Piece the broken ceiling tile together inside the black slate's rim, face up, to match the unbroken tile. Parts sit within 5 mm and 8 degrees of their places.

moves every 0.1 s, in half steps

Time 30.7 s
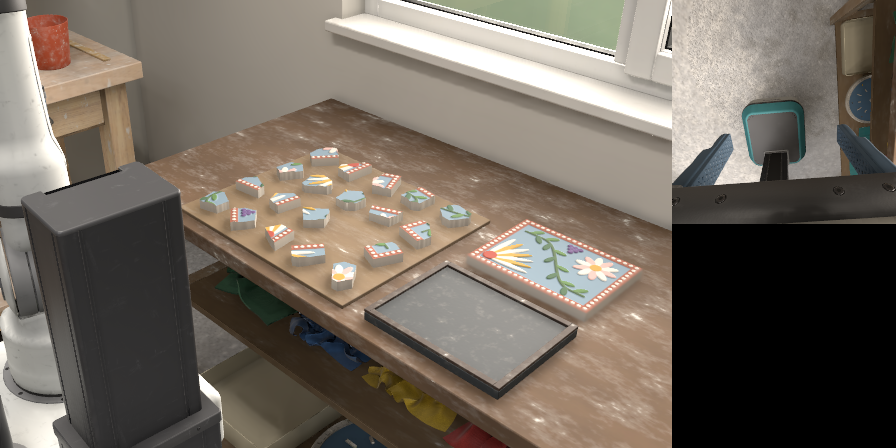C531 R364647563500600500577500563110e397546488

hold
hold
B500500499
B502500494
B504500486
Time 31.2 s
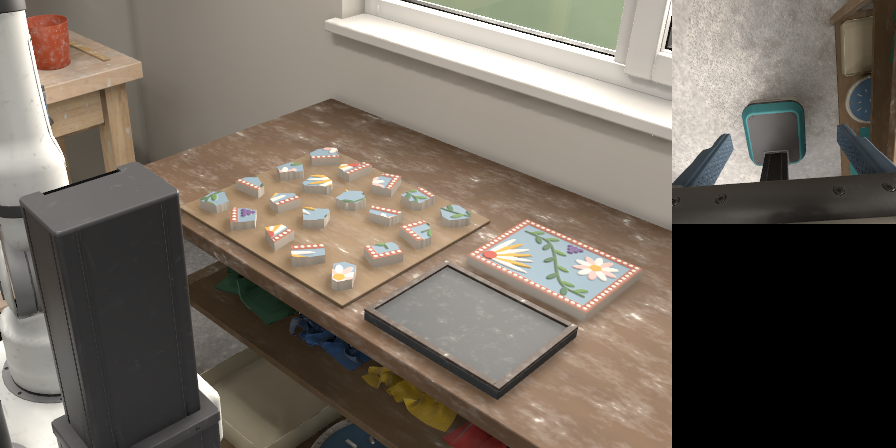C531 R363647564500600500578500563110e397546488

B506500474
R501500501 B509499461
B512499448
B514499436
B516498424
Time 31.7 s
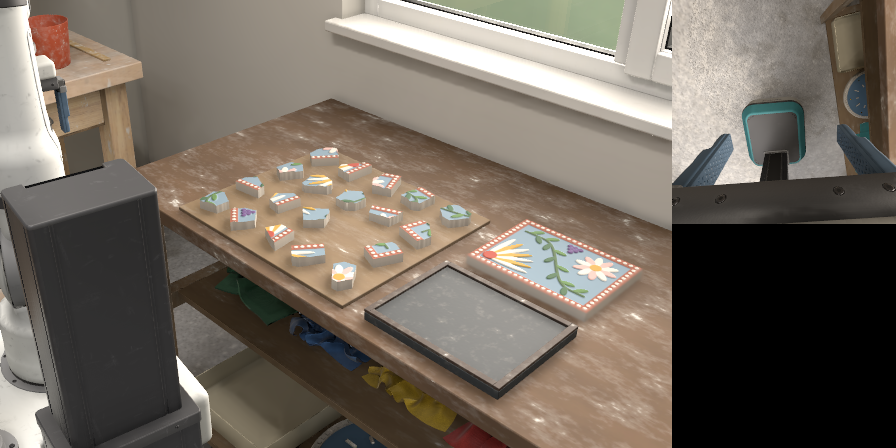C531 R371647573500600500583500555110e396546494

R501500499 B519497413
R503500503 B521496404
B523496395
R501500499 B524494389
R503500500500502500500 B526492387
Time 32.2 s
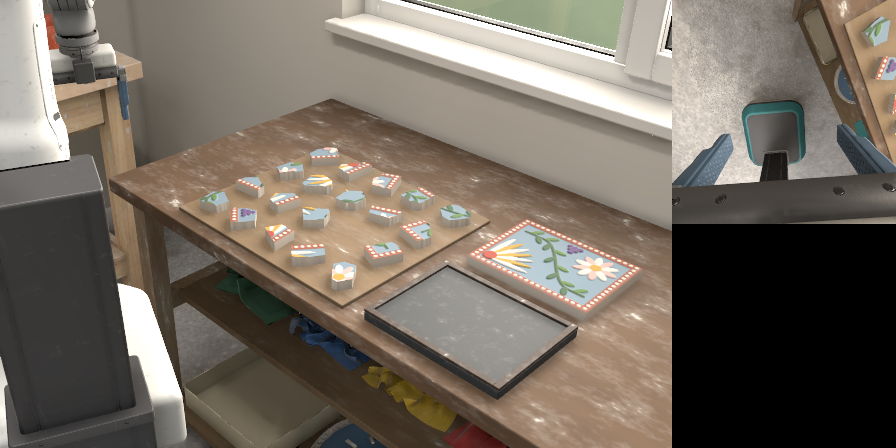C531 R391646588501600500594499535110e399546506

B525493386
R498498496 B524492387
B528486400
B528486409
R502504504 B523491416
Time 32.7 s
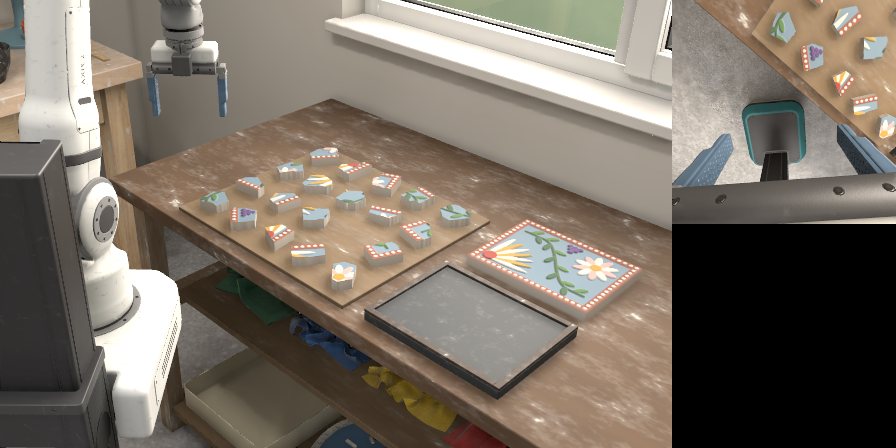C531 R433648601500600499600500497110e407546520

B526486427
B526481434
B522485430
R488494495 B521484429
B521479441
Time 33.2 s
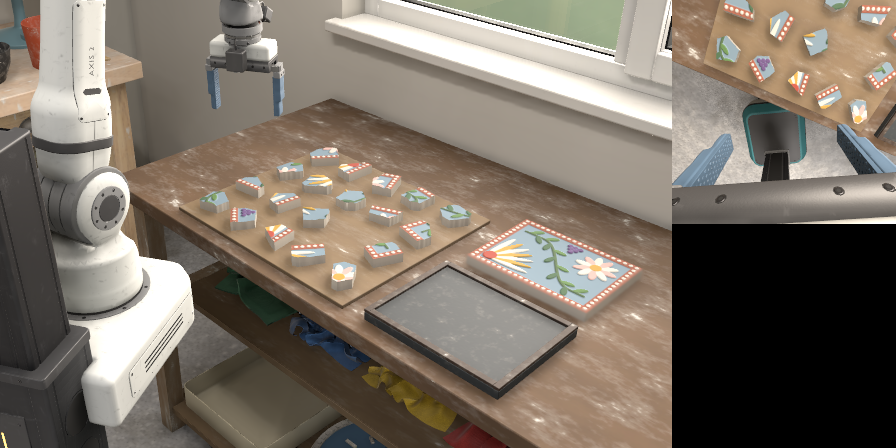C531 R462646601501600500595499468110e416546531

B518480444
R497500497500498500500 B514481446
R488494495 B513477459
B510476466
B506476471
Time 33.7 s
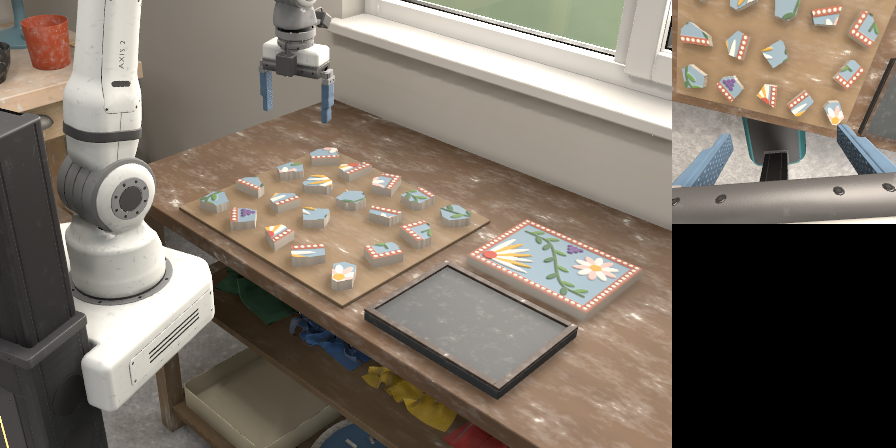C531 R482647598500600500588500452110e424546538

B504475481
B501473494
R501502501
hold
hold
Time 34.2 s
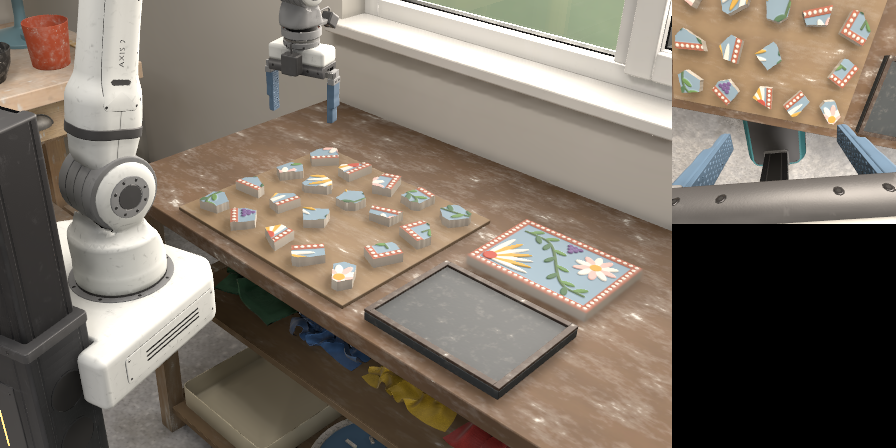C531 R484647598500600500587500450110e426546539

hold
R509512514500500500460 B500500500
R520526529500498500500
R534544549
R543550554501498501500
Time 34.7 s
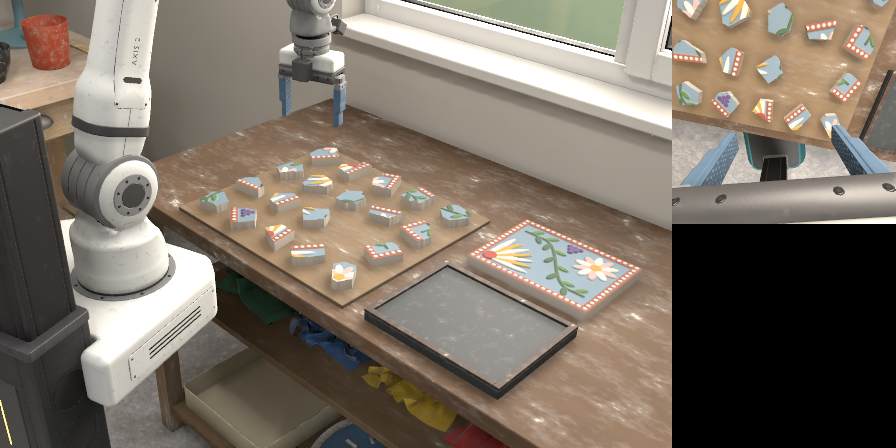C531 R489653606500600499588500452094e432548547

R553560563501498501500
R563572577500496500500
R564578584
R561576581501496499500
R561576581501496499500
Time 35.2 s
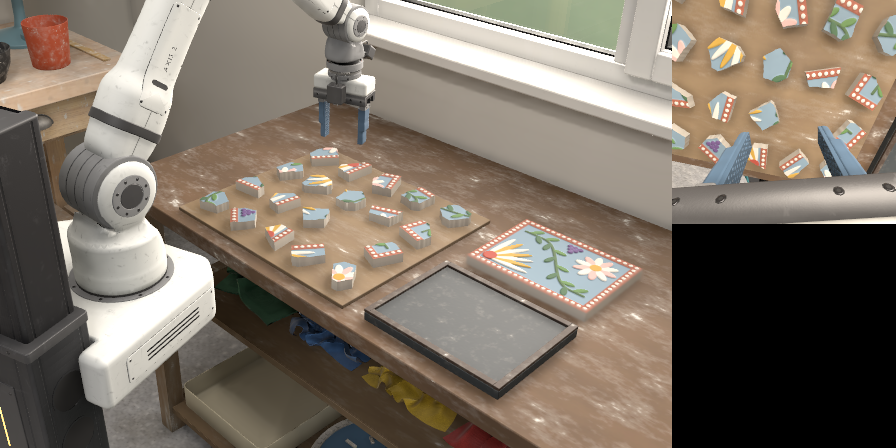C531 R505672626499600499589500454070e450561567

R563576583501496499500
R562576584501494499500
R560576583
R559578582501496499500
R558578579501496499500
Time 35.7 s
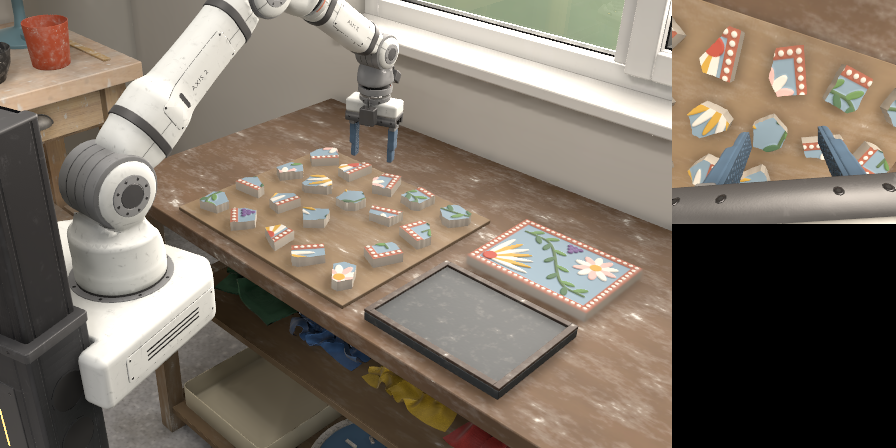C531 R520691645499600499591500458070e466585587

R548574567501496499500
R536564550
R523548531
R514532518501498499500
R506516508
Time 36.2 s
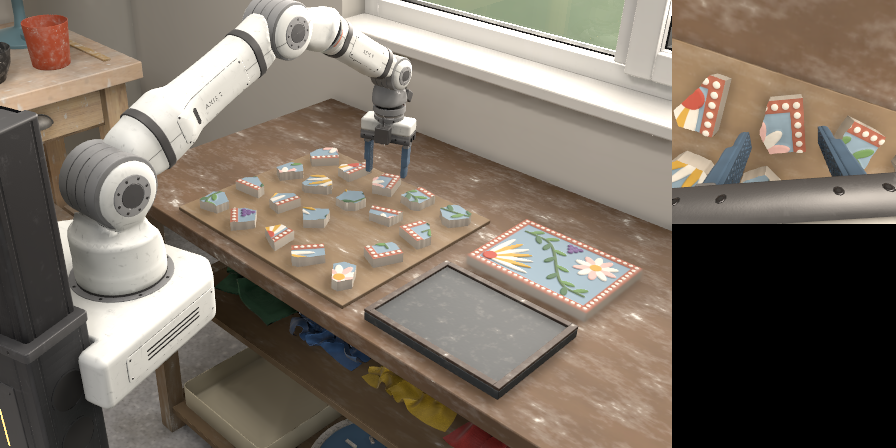C531 R529707657500600499592500460070e473606596

hold
R500500500
hold
R500502500
R497512500
R497522500
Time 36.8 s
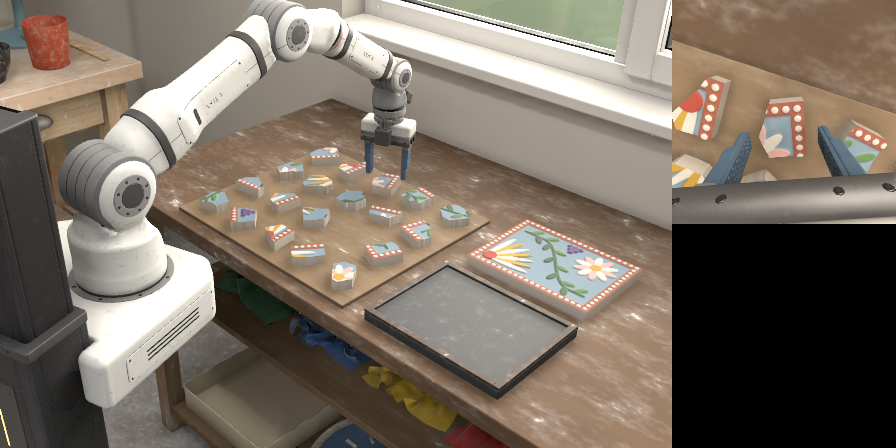C531 R529708658500600500592500460070e474607596

R497526500
R499522501
R500514500
R500508500501500501472
R500504500
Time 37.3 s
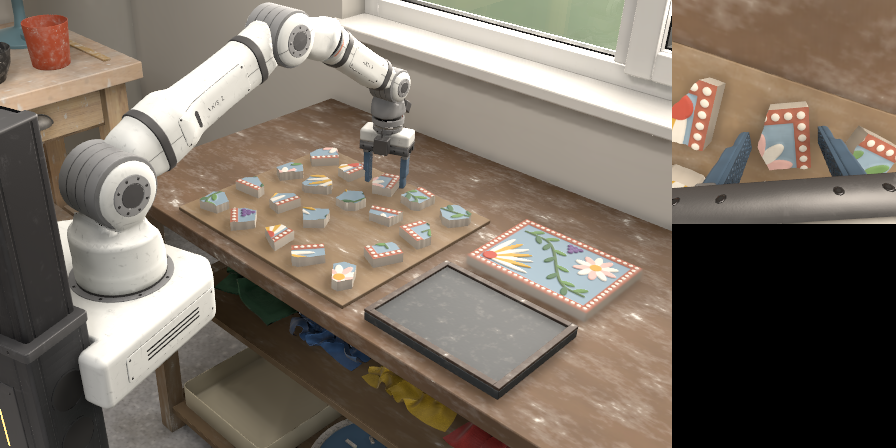C531 R528713658500600500592500460070e474610597

hold
hold
hold
hold
R499496499
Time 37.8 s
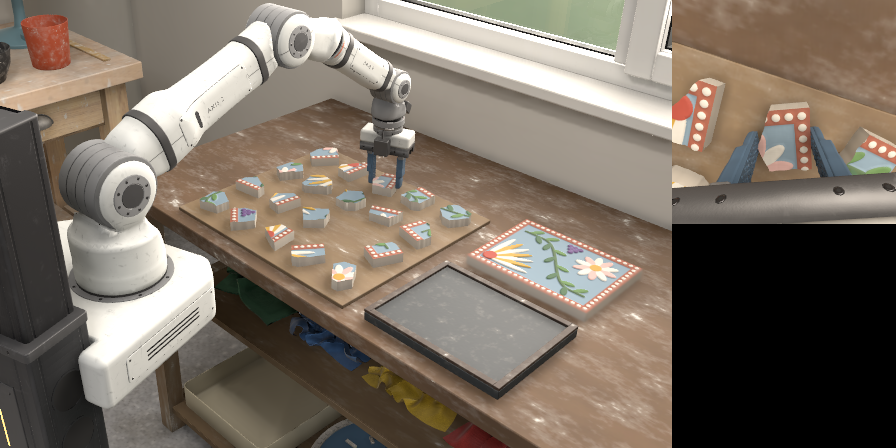C531 R528714658499600500592501460053e474610597

R499486499
R501472499
R504456493
R509448481500502500500
R524452446500506500500
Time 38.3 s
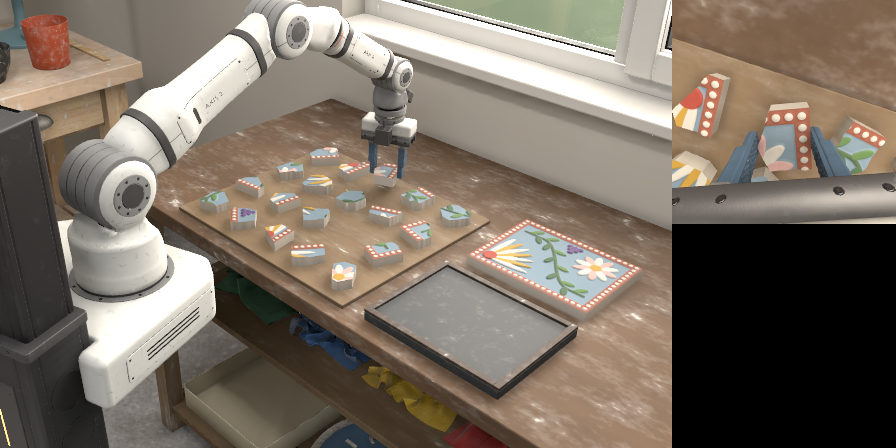C531 R529705656500600500591501459053e474604595

R537466410500508500500
R546480391500510500500
R547492387499510499500
R547498387499510499500
R548500385499510501500
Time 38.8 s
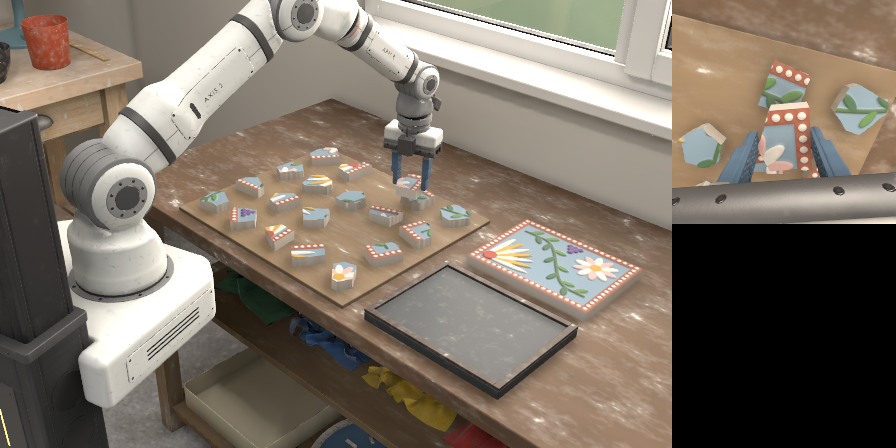C531 R540701629500600500588500452053e479592580

R550498387499510501500
R549500388500510500500
R547500387499510499500
R548498385499510499500
R550498387500510500500
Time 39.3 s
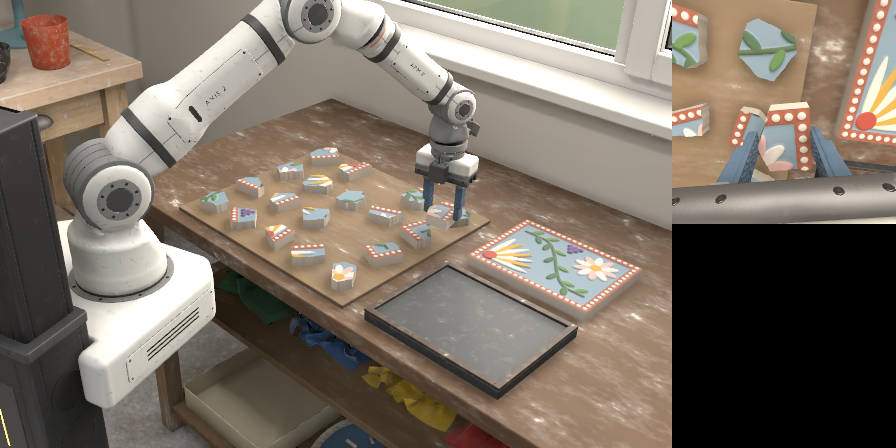C531 R553701598500600500583500444053e486588564

R549500388500508500500
R547500387499508499500
R547498387499510499500
R547498387500510500500
R548500385500510500500
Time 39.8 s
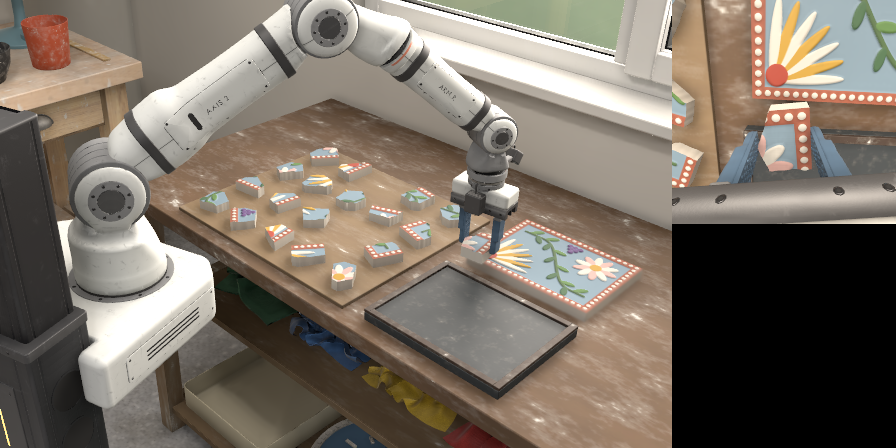C531 R566701568500600501577501437053e493589548

R550500387499510499500
R549500388497510500500
R549500388500510500500
R547502390500510500500
R541506403500508500500
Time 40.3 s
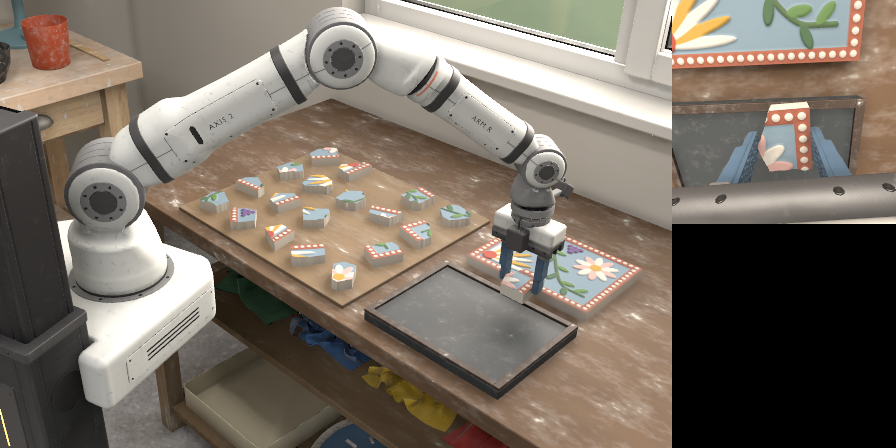C531 R579701538500600501571501430053e500595533

R531510423499506499500
R522514448499506499500
R514514467
R508510485
hold
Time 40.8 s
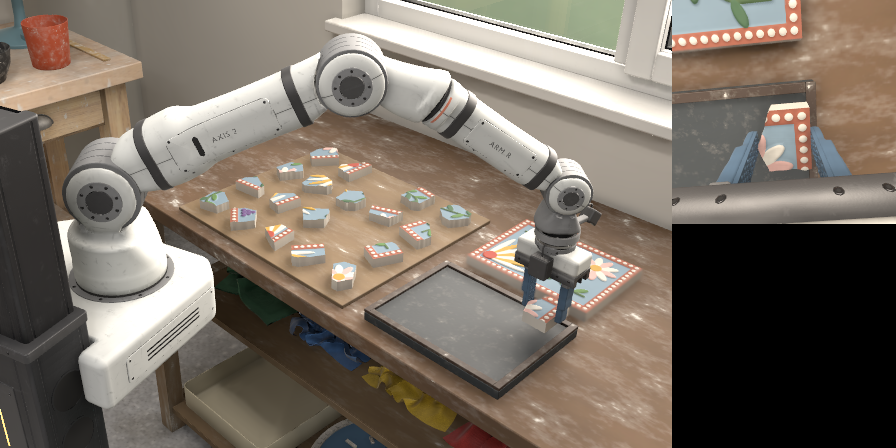C531 R585704525500600500568500427053e503602526

hold
hold
hold
hold
R501502501
R503504503
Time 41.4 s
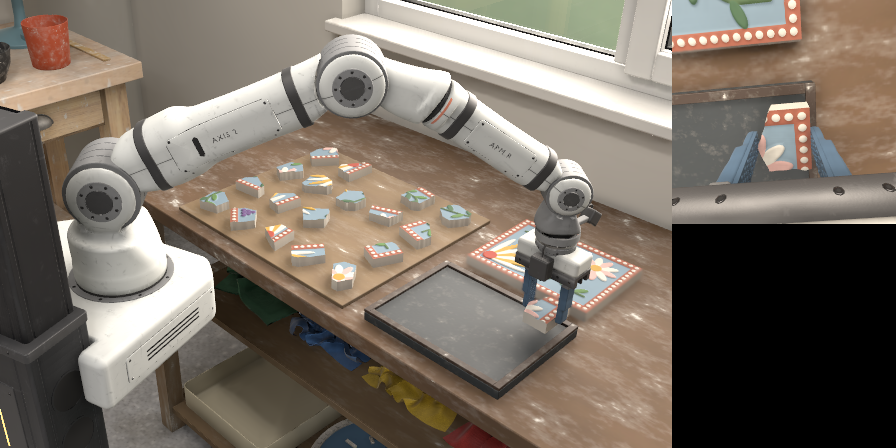C531 R585705525500600500568500427053e503602526

R503508503
R501508501
R500510500
R500510500
R500510500
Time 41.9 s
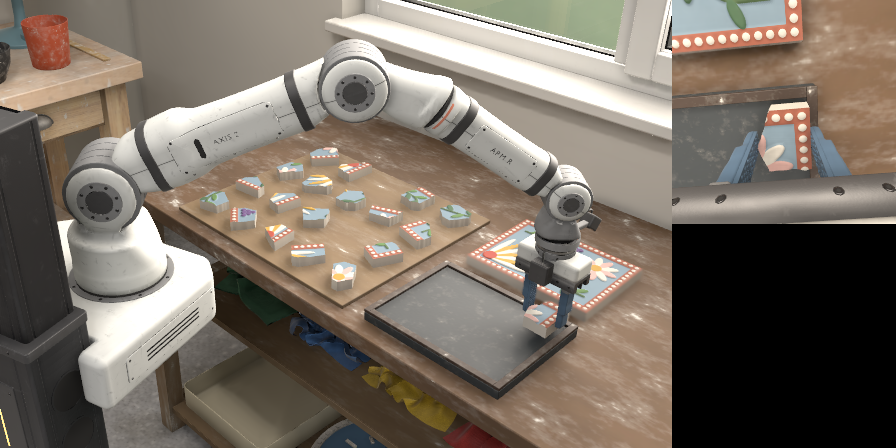C531 R585707525500600500568500427053e504604526

R500510500
R500510500
R500508500
R500508500
R500508500
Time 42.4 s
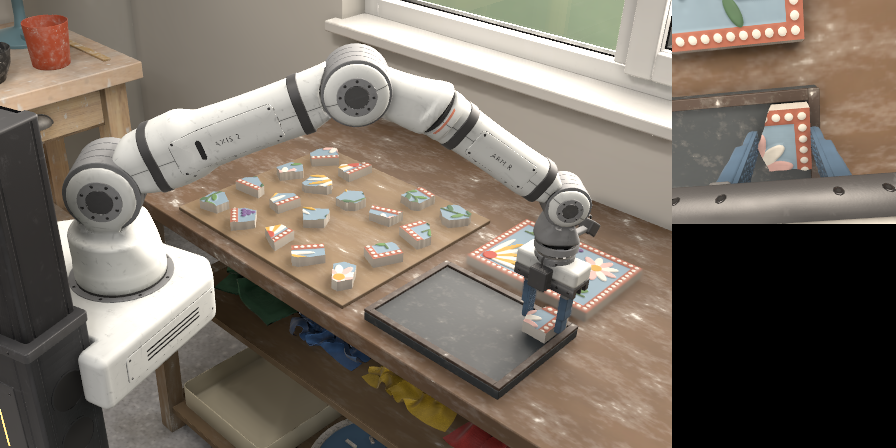C531 R585710525500600500568500427053e505605526

R500510500
R501510499
hold
hold
R500504500500500500510
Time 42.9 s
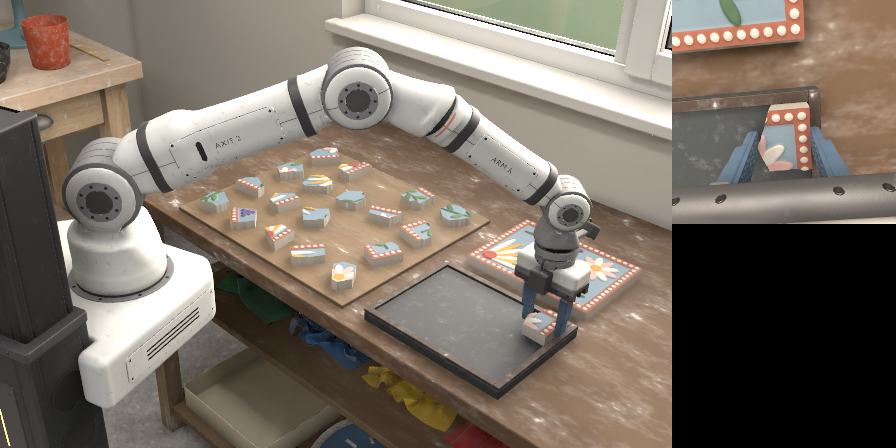C531 R585711525499600500568501427053e505606526

R500504500500500500506
hold
hold
R500496500
R500482500
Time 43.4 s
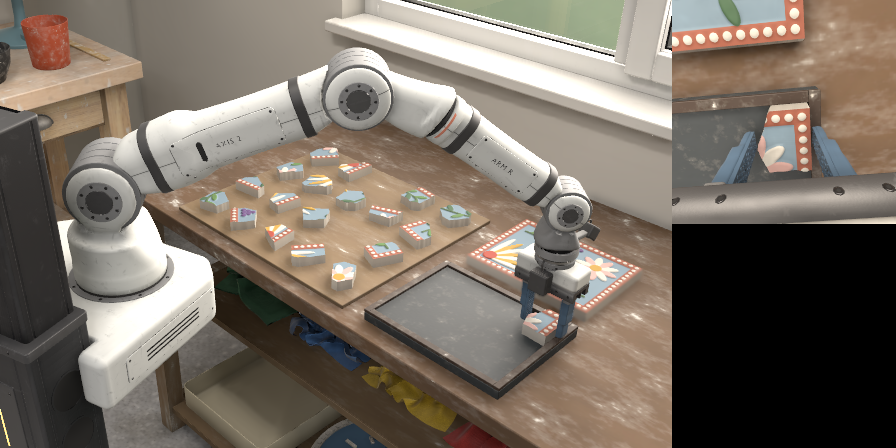C531 R585712525499600500568501427059e505607526

R497468503499502499500
R487460518499508499500
R475460540500516500494
R456472571501528501500
R441486597500538500500
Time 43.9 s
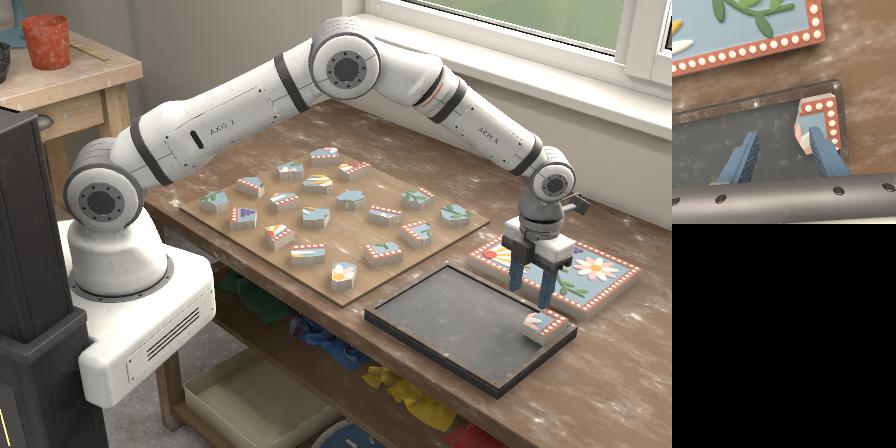C531 R580703534500600500559500419053e501597531

R431496610500544500500
R430498612500544500500
R430500609501544501500
R430500609501546501500
R431498610501546501500
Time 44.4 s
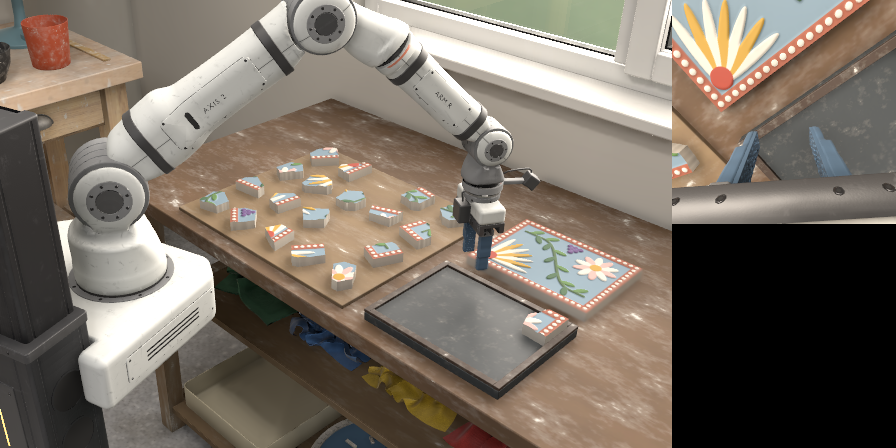C531 R562703563500600500522500402053e491586546

R430498612500544500500
R430500612500544500500
R430500609501546501500
R431500607501546501500
R431500610501546501500
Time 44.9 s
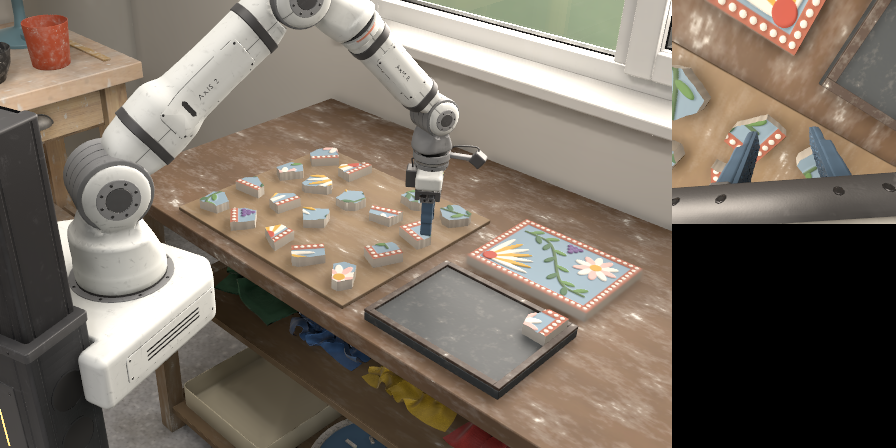C531 R542703596500600500476500403053e482581562

R430502612501544501500
R434502607501544501500
R442510593500538500500
R453518574500530500500
R469524547501520501500
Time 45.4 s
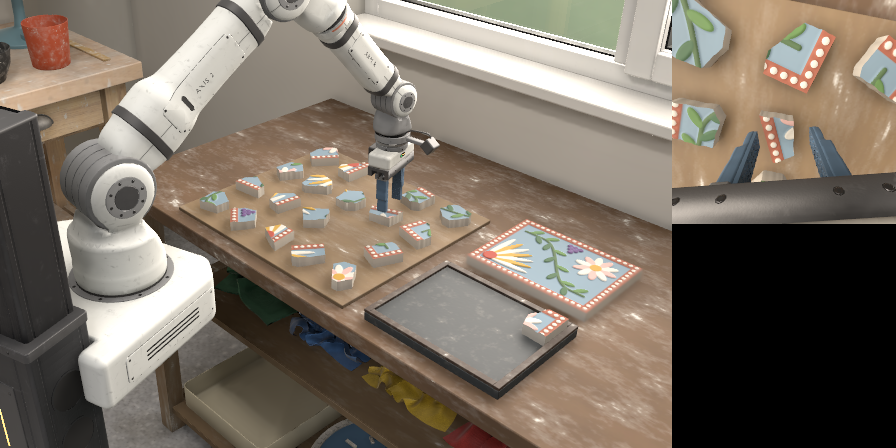C531 R526706620500600499445500416053e474583576

R482522527501512501500
R492514512
hold
hold
hold
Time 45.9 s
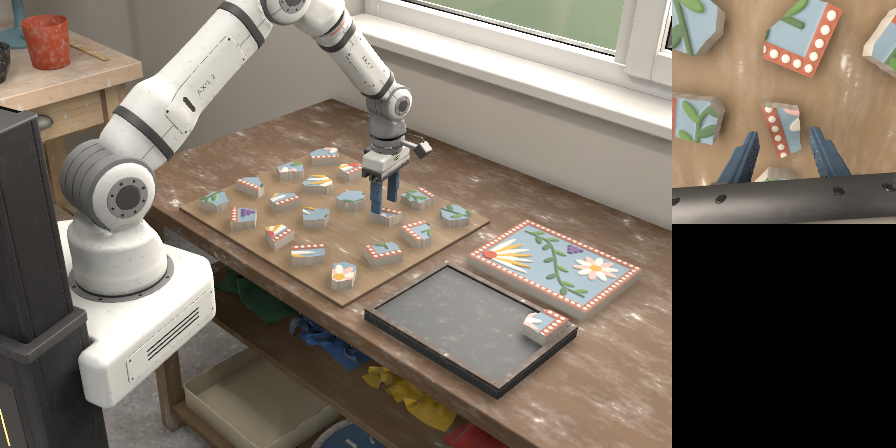C531 R525708622500600500442500418053e474585579

hold
R501510499
R501522499
R501524499
R500520500
R500514500
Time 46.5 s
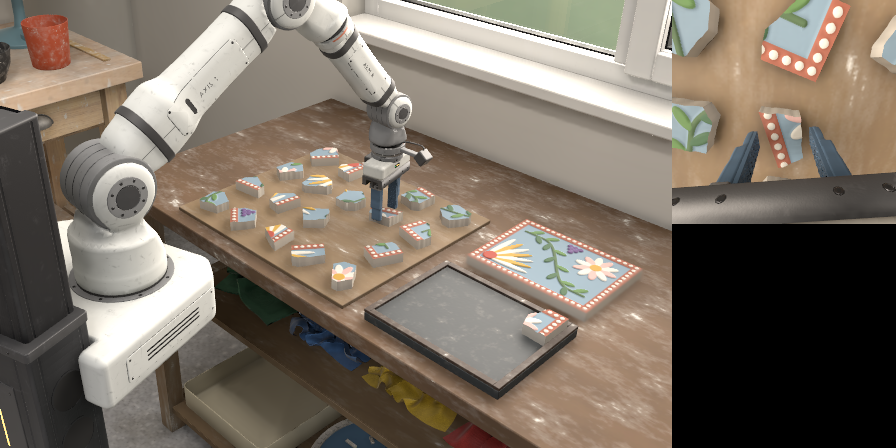C531 R525713622500600500442500418053e475588580

R500508500500500500472
hold
hold
hold
hold
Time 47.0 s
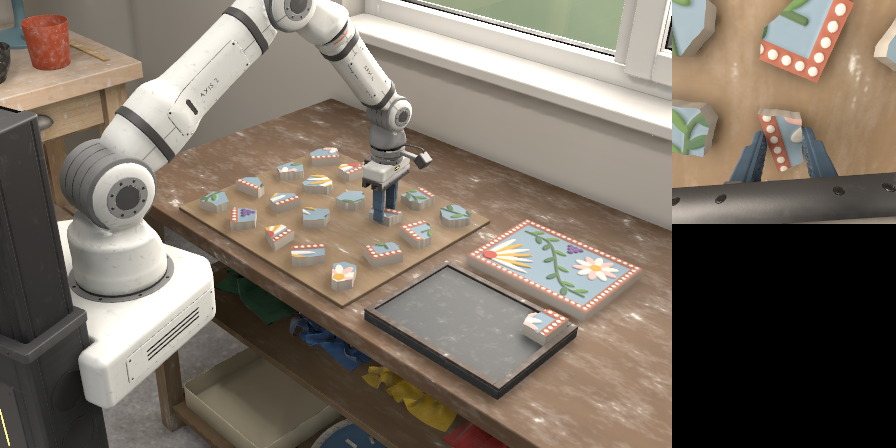C531 R525714622500600500442500418036e476589580

hold
R500498500
R500486500
R501472499
R502458494
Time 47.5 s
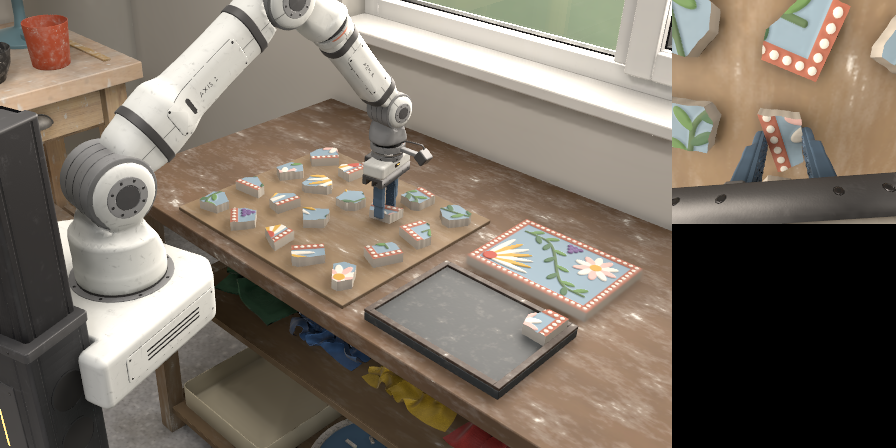C531 R525711622500600500442500418035e475587580

R510452482500502500500
R531456453500506500500
R551466422500510500500
R561480404500512500500
R565494400500514500500
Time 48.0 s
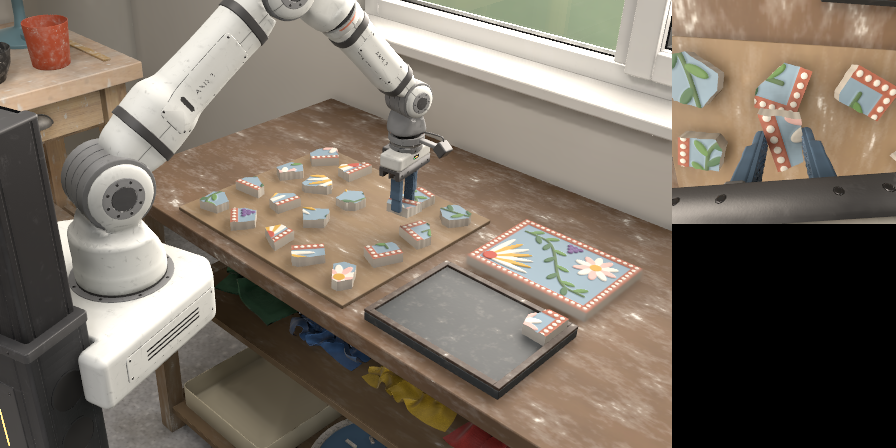C531 R533701610500600501438500421035e477581569

R565500400500514500500
R565500400499512499500
R565498400499512499500
R565500400500514500500
R565500400500514500500
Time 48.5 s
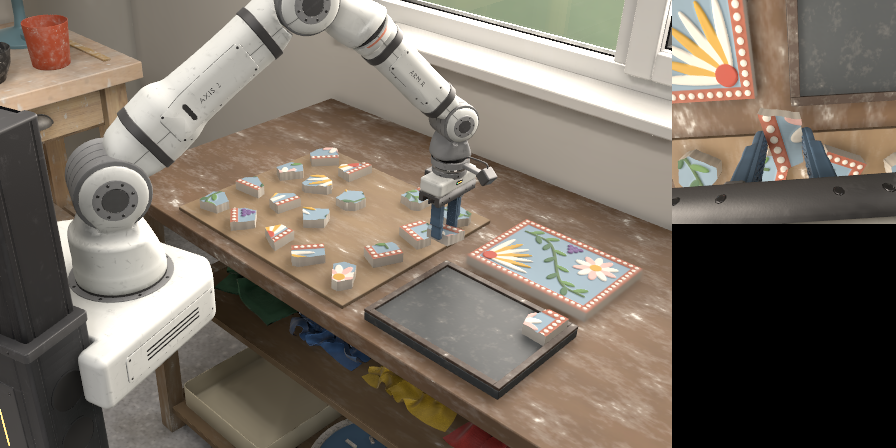C531 R552701581500600501428500431035e486583555

R565500400499512499500
R564498401499512499500
R565500400500512500500
R565500400500514500500
R562504403499514499500
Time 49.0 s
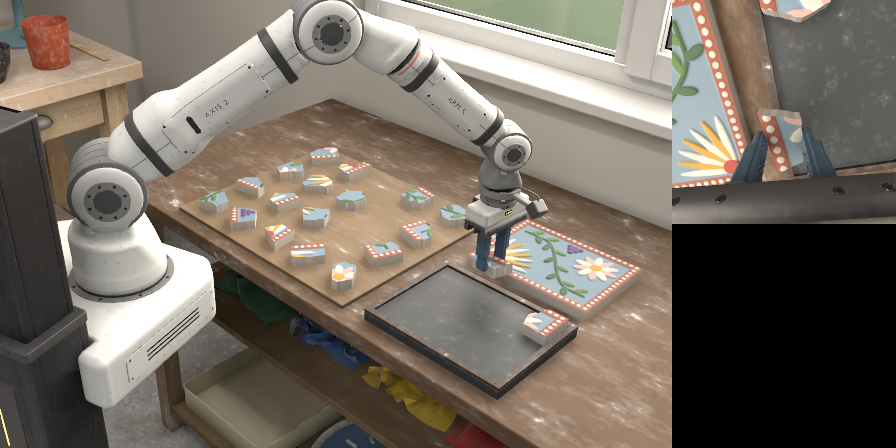C531 R569701554500600501420500440035e495589541

R556506416499510499500
R544510432500508500500
R530514454500506500500
R518514471499504499500
R509510487
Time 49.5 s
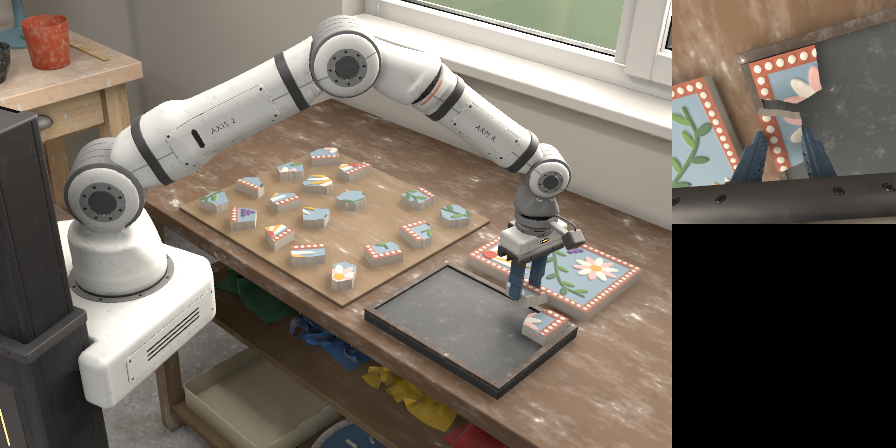C531 R580704538500600500416500445035e501597533

hold
hold
hold
R500502500
R500506500
R500510500500502500500
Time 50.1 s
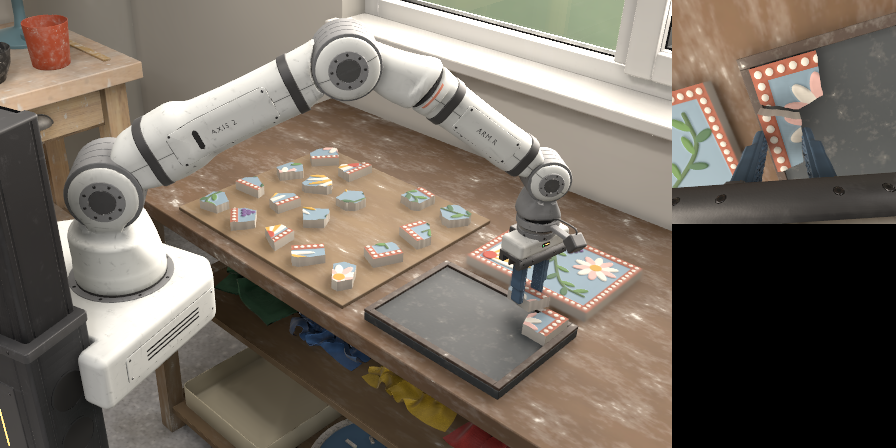C531 R580706537500600500416500446035e501598532

R500510500
R499510499
R499508499
R500508500
R500510500
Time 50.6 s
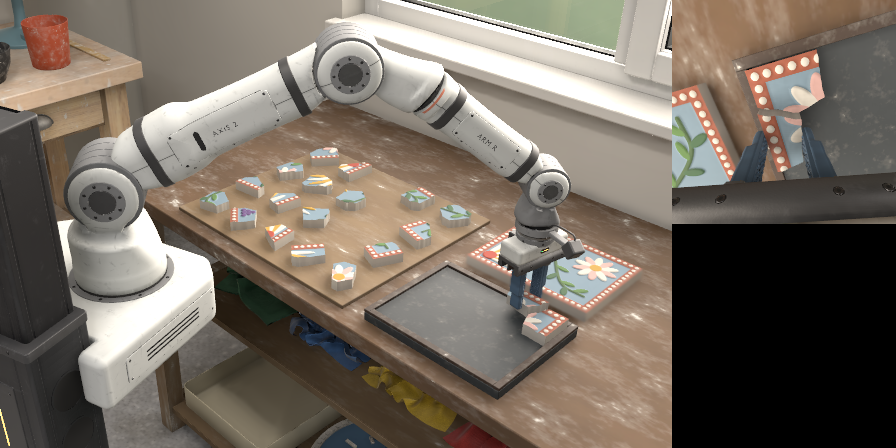C531 R580708537500600500416500446035e502599532

R500510500
R501510499
R501510499
R501510499
R500506500
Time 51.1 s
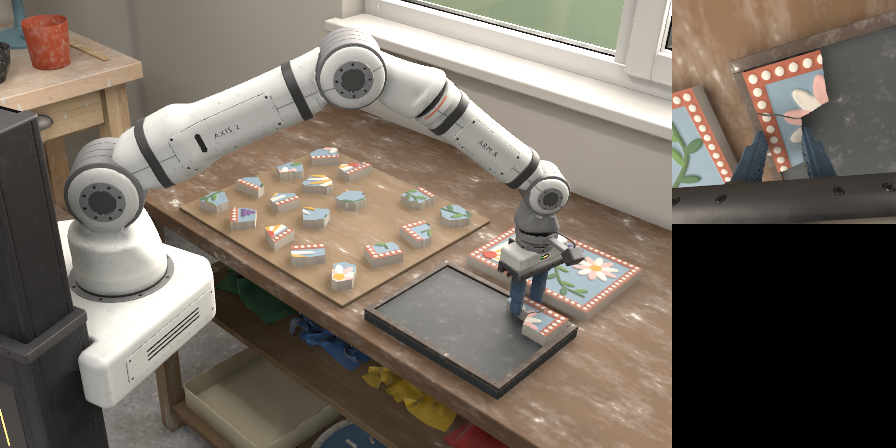C531 R580711537500600500416500446035e503601532

R500502500
hold
hold
R500502500500500500510
R500502500500500500506
hold
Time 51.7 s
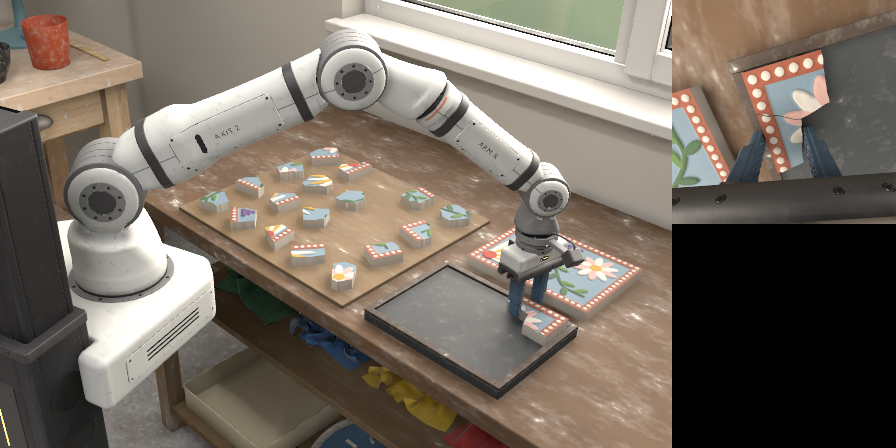C531 R580712537500600500416500446041e503602532

hold
R500490500
R500474500
R489462503500498500500
R469458510500494500500
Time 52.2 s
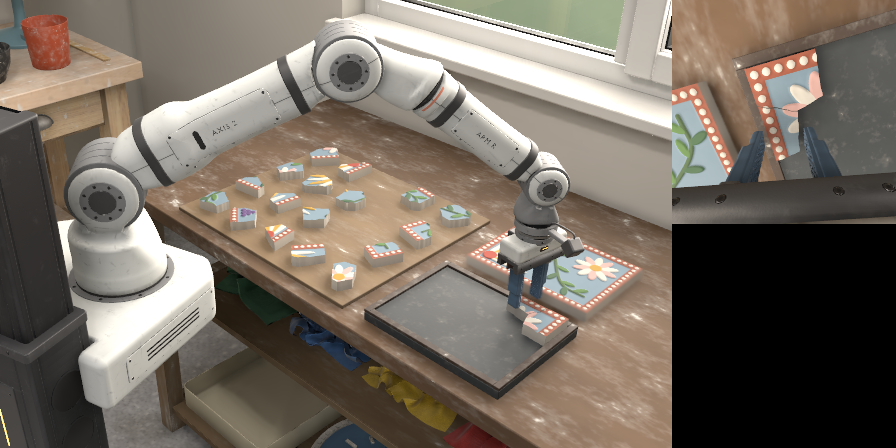C531 R580707537500600500416500446041e501598532

R440466522500490500540
R407480535500484500540
R386492544500480500540
R379496545500478500536
R378498544500478503500
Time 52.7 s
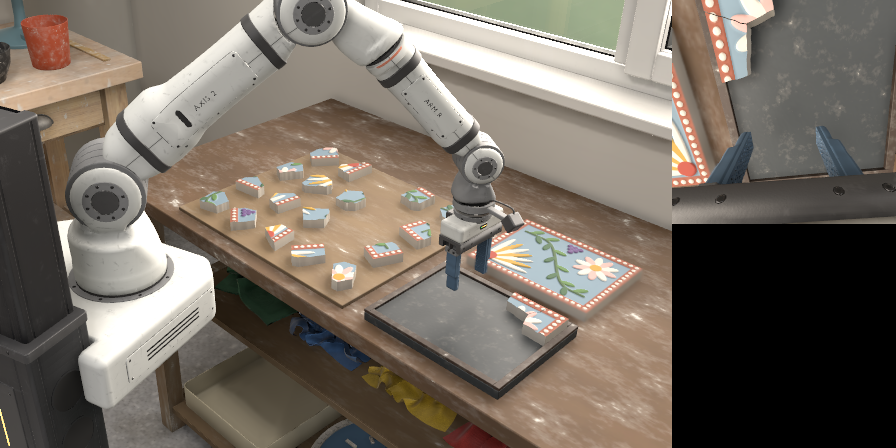C531 R552702548501600500426501432071e488580537

R378500544500480503500
R379500545500480500500
R379500545500480500500
R379500543500478503500
R379502543500478503500
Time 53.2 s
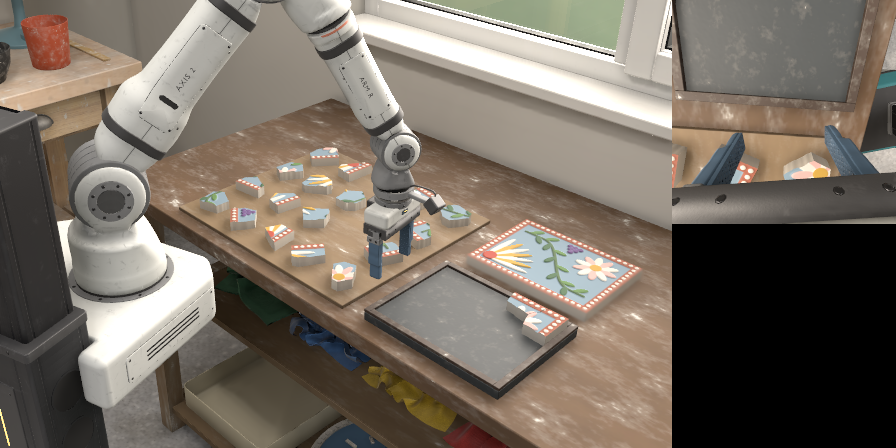C531 R520703559500600500441500419084e473567544

R389506541501482501500
R408514534500486500500
R435522525499488501500
R460524515500492503500
R479520508501496501500
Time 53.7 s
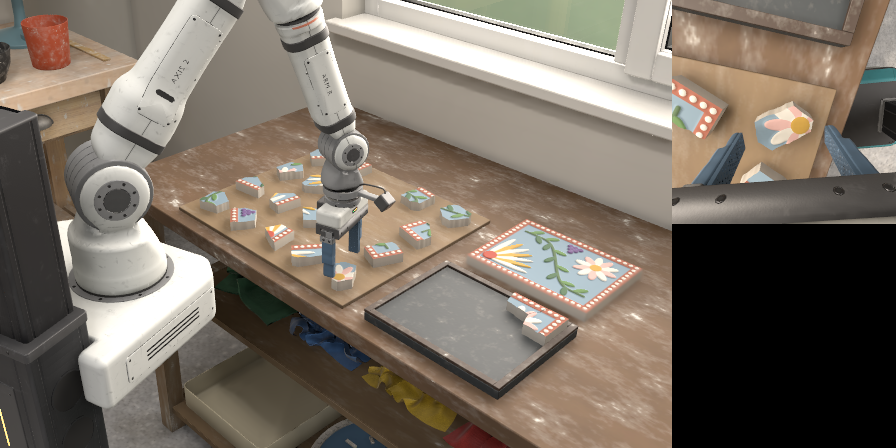C531 R502707566500600500450500413084e466563551

hold
hold
hold
R501512499
R501522499500498500500
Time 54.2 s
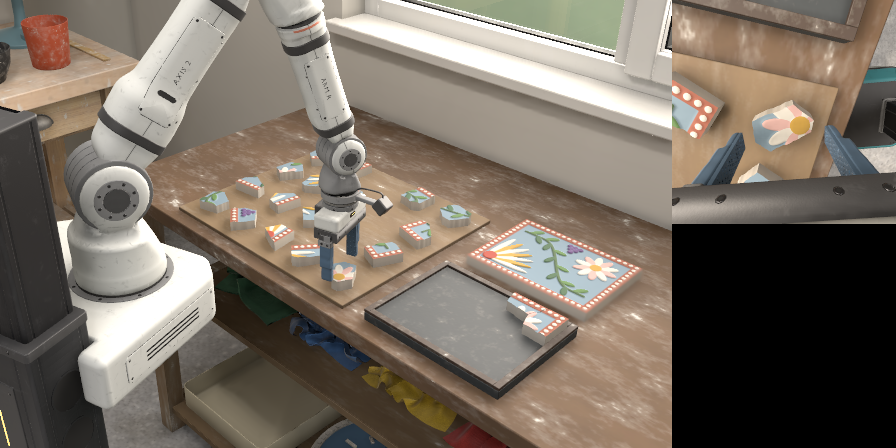C531 R501710567500600500451500413084e468565552

R503524500
R501520501
R499514499
R500508500500500500472
hold
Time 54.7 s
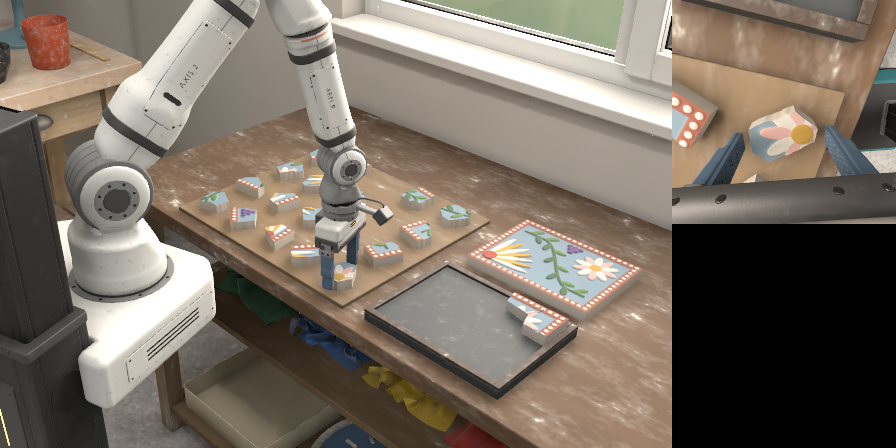C531 R501714567500600500451500413084e471568553

hold
hold
hold
hold
R500498500
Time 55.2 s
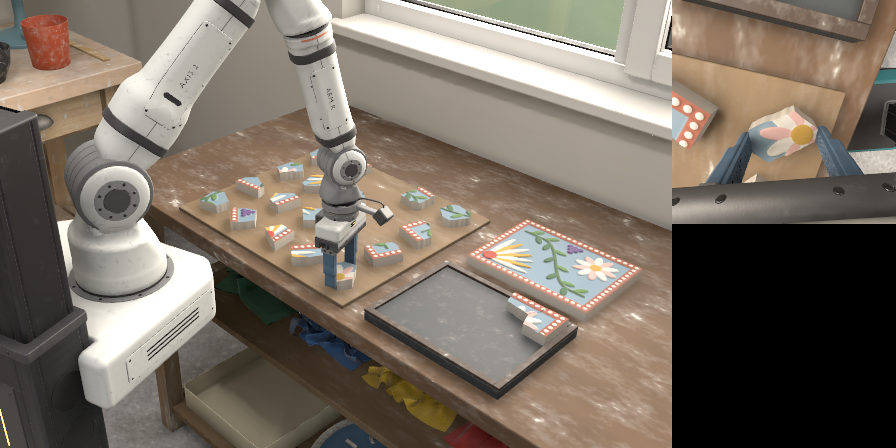C531 R501714567500600500451500413067e471568553

R500488500
R501472499
R507456495500498500500
R518450489500494500500
R552456474500484500500
